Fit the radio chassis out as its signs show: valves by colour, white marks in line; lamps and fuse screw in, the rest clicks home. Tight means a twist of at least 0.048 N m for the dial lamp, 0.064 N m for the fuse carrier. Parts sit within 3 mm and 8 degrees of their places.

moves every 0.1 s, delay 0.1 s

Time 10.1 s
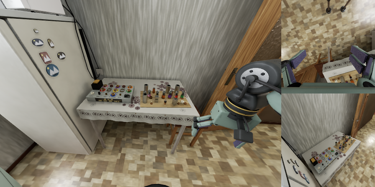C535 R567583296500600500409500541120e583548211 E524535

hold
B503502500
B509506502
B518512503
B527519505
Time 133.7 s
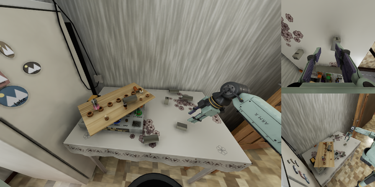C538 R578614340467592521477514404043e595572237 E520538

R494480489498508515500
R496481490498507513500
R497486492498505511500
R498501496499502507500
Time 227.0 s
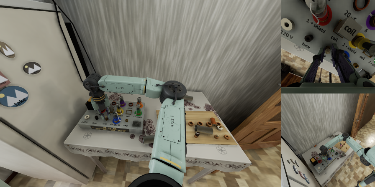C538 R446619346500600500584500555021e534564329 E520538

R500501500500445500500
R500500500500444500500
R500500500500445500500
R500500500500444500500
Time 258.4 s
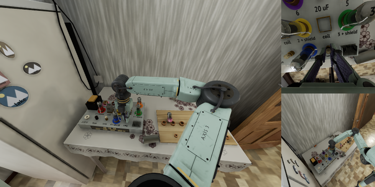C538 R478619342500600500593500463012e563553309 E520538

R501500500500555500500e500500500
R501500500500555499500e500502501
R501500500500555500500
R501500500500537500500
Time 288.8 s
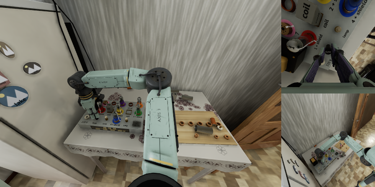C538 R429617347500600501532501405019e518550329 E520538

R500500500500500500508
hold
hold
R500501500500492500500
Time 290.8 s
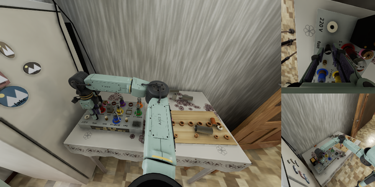C538 R429618347500600500482500598027e518566333 E520538

R499501500501445500500
R499500500501444500500
R500500499500444500500e497510502
R501500500500445500500
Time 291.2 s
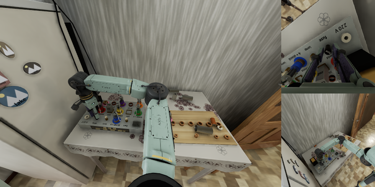C538 R429618347500600500415500553027e518569334 E520538

R500500500500444500500
R500500500500445499500
R500500500500443499500e500493499
R500500500500444500500
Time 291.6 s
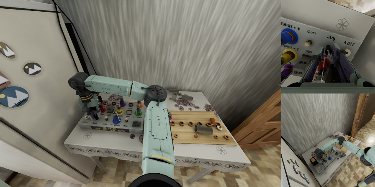C538 R429618347500600500404500473027e517573334 E520538

R500500500500444500500
R500500500500454500500
R500500500500474500500
hold
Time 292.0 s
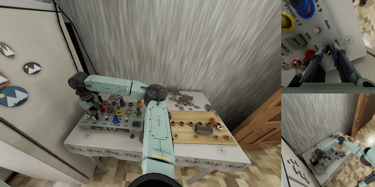C538 R429618347500600500446500416027e517572334 E520538

hold
R500500500500500500487
hold
hold
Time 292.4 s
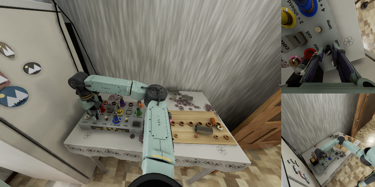C538 R429618347500600500449500414023e517572334 E520538

hold
hold
R500500500500500500493
R500500500500509500504
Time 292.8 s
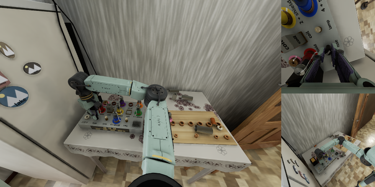C538 R429618347500600500449500414019e517572334 E520538

R500500500500530500500
R500500501500548500500
R500500501500554500500
R500500501500555500500
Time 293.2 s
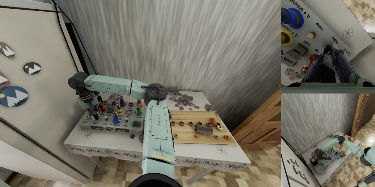C538 R429618347500600500413500450019e518570334 E520538

R500500501500555500500
R500500501500556500500
R500500501501556500500
R501500501501555500500
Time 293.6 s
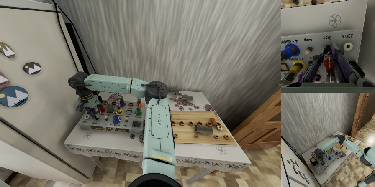C538 R429618347500600500405500530019e518567334 E520538

R501500501500555500500
R501500501500557500500
R501500501500555500500
R501500501500556499500
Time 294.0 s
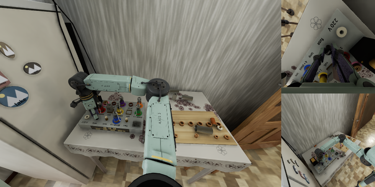C538 R429618347499600500449500586019e519563333 E520538

R501500501500555499500
R501501501500555499500
R501501501500556499500
R501501501500557500500
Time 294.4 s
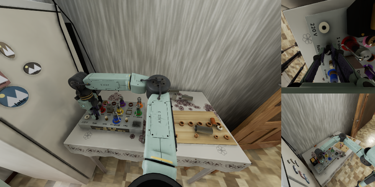C538 R429618347500600500539500592019e518558332 E520538

R502501500500556500500
R502501500500556499500
R501501500500554499500e499497499
R501501500500555500500e500503501
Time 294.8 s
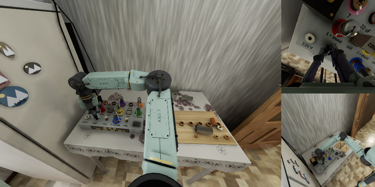C538 R429618347500600500595500533019e518553330 E520538

R501501500500556500500
R501501500500556500500e501498499
R501501500499556500500e500504501
R501501500499555500500
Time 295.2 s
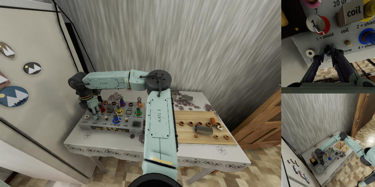C538 R429618347500600501588501452019e518552330 E520538

R501501500500555500500
R501501500500548499500
R501501500500526499500e499496499
hold
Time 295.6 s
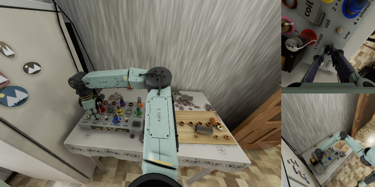C538 R429618347500600500533500406019e518549329 E520538

hold
hold
R500501500500499500510
R500501500500499500508
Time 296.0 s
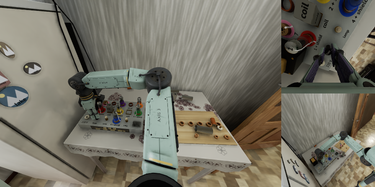C538 R429618347500600500531500405019e518549329 E520538

R500500500
hold
R500499500500492500500
R500500500500470500500
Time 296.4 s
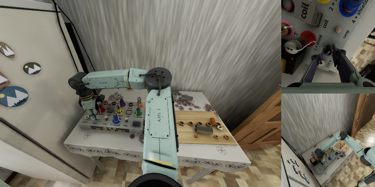C538 R429618347500600500533500405027e518549329 E520538

R500500500500452500500
R500500500500445500500
R500500500500444500500
R500500500500444500500
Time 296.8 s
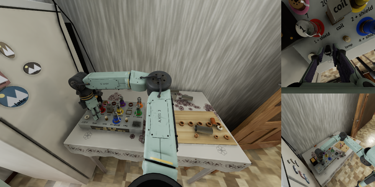C538 R429618347500600500586500449027e518554330 E520538

R500501500500445500500
R500500500500444500500
R500500500500444500500
R500500500501444500500
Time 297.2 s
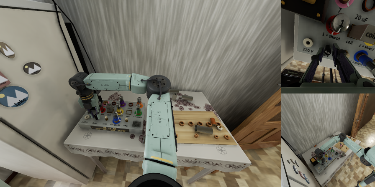C538 R429618347500600500596500529027e519559332 E520538

R500500500500444500500
R500500500500444500500
R500500500500444500500e499514503
R500500500500444500500
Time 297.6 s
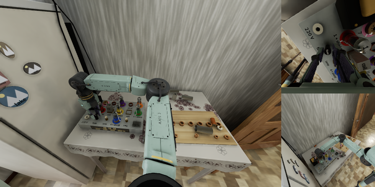C538 R429618347500600500543500590027e519563333 E520538

R500501500500445500500
R499500500500445500500
R500500500501445500500
R500500500501445500500
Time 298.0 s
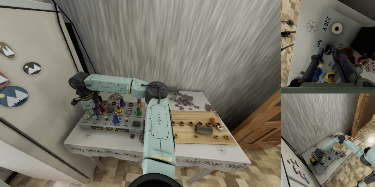C538 R429618347500600500462500593027e518568334 E520538

R500500499500444500500
R500500500500444500500
R500501500500444500500
R500500500500444499500
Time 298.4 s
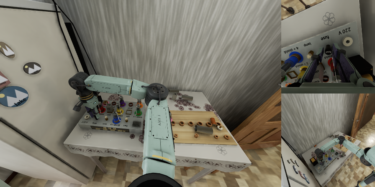C538 R429618347499600500406499533027e518570334 E520538

R500500500500446500500
R500500500500446500500
R500500500500454500500
R500500500500474500500e497506501
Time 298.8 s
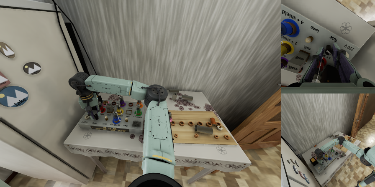C538 R429618347500600500411500454027e518572334 E520538

hold
R500500500500499500500
R500500500500500500486
hold
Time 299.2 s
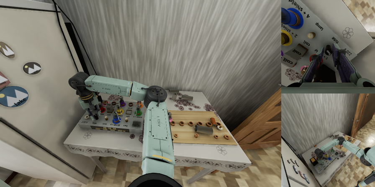C538 R429618347500600500418500442027e517574335 E520538

hold
hold
hold
hold
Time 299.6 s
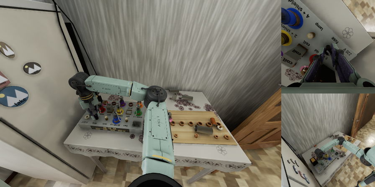C538 R429618347500600500418500443019e517574335 E520538

R500500500500509500493e500490499
R500500500500530500504e503478497
R500500500500548500500
R500500501500555499500
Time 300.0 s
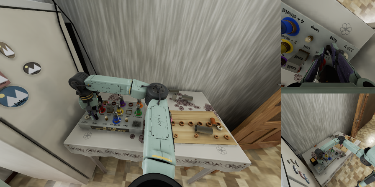C538 R429618347500600500405500469019e518570334 E520538

R500500501500556500500
R500500501501555500500
R500500501500556499500
R501500501500555500500
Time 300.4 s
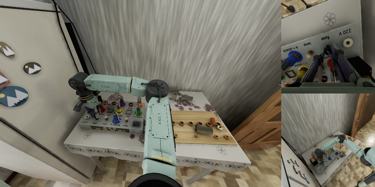C538 R429618347500600500413500549019e518565333 E520538

R501500501500557500500
R501500501500556499500
R501500501500555499500e498495499
R501500501500556499500e500500500
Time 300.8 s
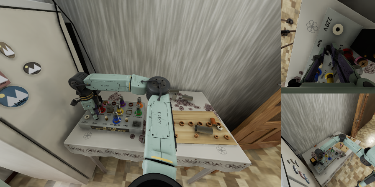C538 R429618347500600500478500598019e519561332 E520538

R501500501500555500500
R501500501500555500500
R501500501500555499500
R501500501500556499500
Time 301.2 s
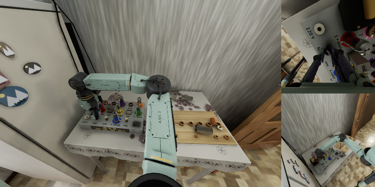C538 R429619347499600500558500582019e519559332 E520538

R501500500500555500500
R501500500500556500500
R501500500500556500500e499491497
R501500500500556500500e499495498
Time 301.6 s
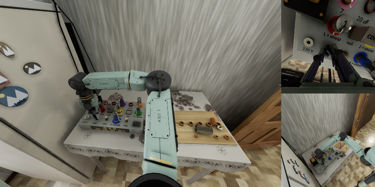C538 R429619347500600500599500512019e518553330 E520538

R501500500500555500500e500506502
R501500500500555500500
R501500500499555500500
R501500500500556500500e499489496
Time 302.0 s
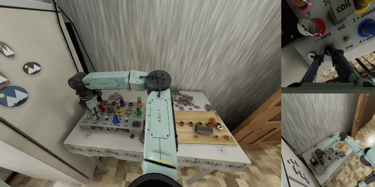C538 R429618347500600500576500435019e518553330 E520538

R501500500500548500500
R501500500500526500500
hold
hold
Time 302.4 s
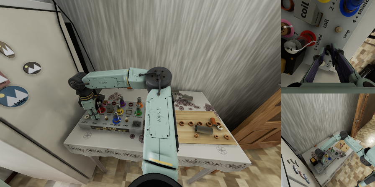C538 R429618347500600500531501405019e518549329 E520538

R501500500500500500510
R501500500500500500508
hold
hold
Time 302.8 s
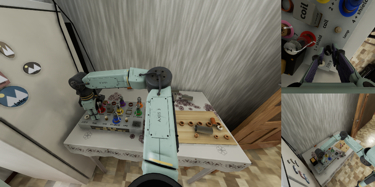C538 R430618347500600500531501405027e518549329 E520538

R499500500500498499500
R499500500500482499500
R500500500500462500500
R500500500500451500500
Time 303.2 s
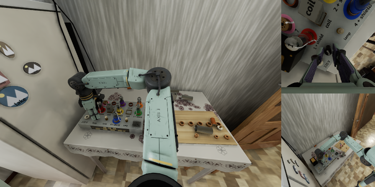C538 R429618347500600500541500409027e517549329 E520538

R500500500500450500500
R500500500500450500500
R500500500500449500500
R500500500500449500500
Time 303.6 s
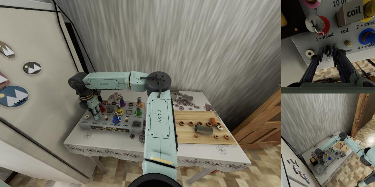C538 R429618347500600500595500470027e518554331 E520538

R500500500500449500500
R500500500500449500500
R500501500500448500500
R500501500500448500500
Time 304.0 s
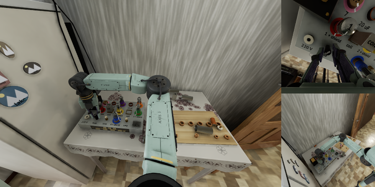C538 R429618347500600500589500545027e519559332 E520538

R500500500500449500500
R500500500500448500500
R500500499500448500500e498512503
R500500500500448500500
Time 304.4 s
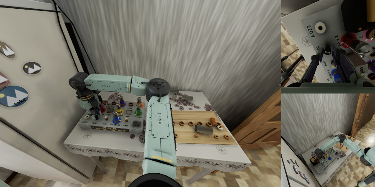C538 R429618347500600500542500591027e519563333 E520538

R500500500500448500500
R499500500500449500500
R500500500500448500500
R500500500501449500500
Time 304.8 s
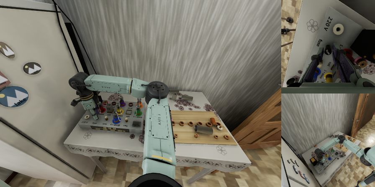C538 R429619347500600500457500590027e518567334 E520538

R500500500501449500500
R500500500500449500500
R500500500500449500500
R500500500500449500500
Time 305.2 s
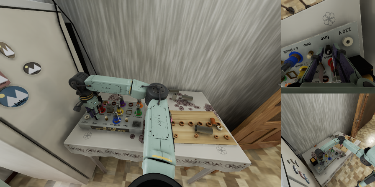C538 R429619347500600500406499534027e518570334 E520538

R500500500500449499500
R500500500500448499500e498508501
R500500500500450500500
R500500500500466500500
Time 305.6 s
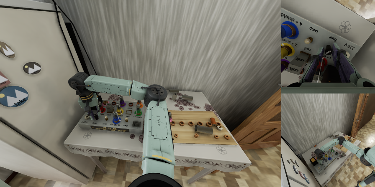C538 R429618347500600500408500460027e517572334 E520538

R500500500500486500500
hold
R500500500500500500486
hold
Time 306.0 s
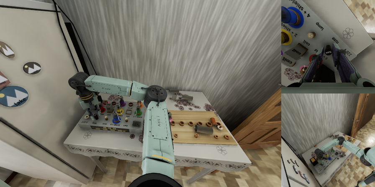C538 R429618347500600500419500441027e517573335 E520538

hold
hold
hold
R500500500500501500493
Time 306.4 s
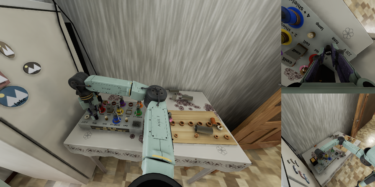C538 R429618347500600500419500441019e517573335 E520538

R500500500500502500504
R500500500500518500500
R500500500500539500500
R500500501500550500500
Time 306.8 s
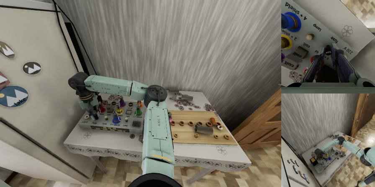C538 R429618347500600500409500458019e517573335 E520538

R500500501500553500500
R500500501500554500500
R500500501500553500500e500498500
R501501501500553500500
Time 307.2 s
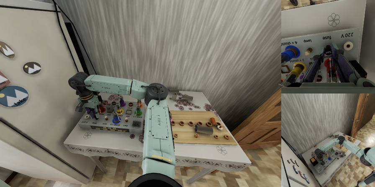C538 R429618347500600500406500535019e518570334 E520538

R501501501500552500500
R501501501500554499500
R501501501500553499500
R501501501500553500500
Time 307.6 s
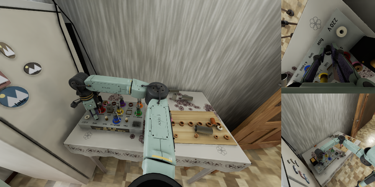C538 R429619347500600500459500591019e518569334 E520538

R501501501500553500500
R501501501500553499500
R501501501500554499500
R501501501500554499500
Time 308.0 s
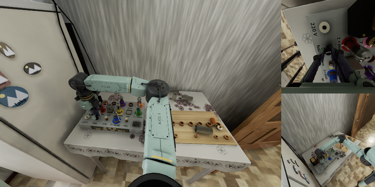C538 R429619347499600500527500596019e518565333 E520538

R501501501500553500500
R501501501500553500500e501493498
R501501500500552500500
R501501500500553500500
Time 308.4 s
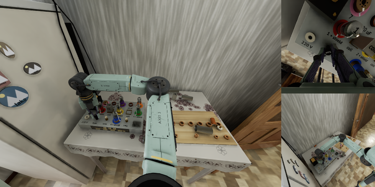C538 R429619347500600500592500539019e518561332 E520538

R501501500500554500500
R501501500499553500500
R501501500499552500500
R501501500500546500500
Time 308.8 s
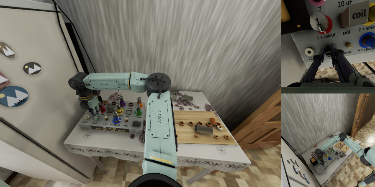C538 R429619347499600500592501461019e518556331 E520538

R501501500500538499500
R501501500500523499500
R501501500500509500500
hold
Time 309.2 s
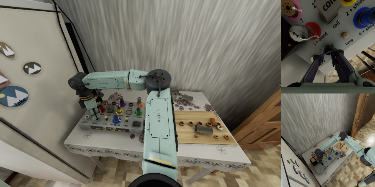C538 R429619347500600500566500424019e518552330 E520538

hold
R500500500
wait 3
R500500500500500500510
R501501500500500500508
hold
